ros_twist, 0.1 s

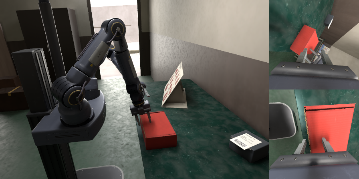R 402 -55 80, 21 0 -98, 98 0 21, 55. L 440 123 145, 37 -85 -39, 43 -21 88, 48. Base. Camera 301 -892 622, 6 93 -37, 99 -9 -6

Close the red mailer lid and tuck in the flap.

right_twist: {linear: {x: 0.000, y: 0.000, z: 0.000}, angular: {x: 0.00, y: 0.00, z: 0.00}}
right_gripper: {position: 0.055}
left_twist: {linear: {x: 0.000, y: 0.000, z: 0.000}, angular: {x: 0.00, y: 0.00, z: 0.00}}
left_gripper: {position: 0.048}
cmd_vel: {linear: {x: 0.000, y: 0.000}, angular: {z: 0.00}}
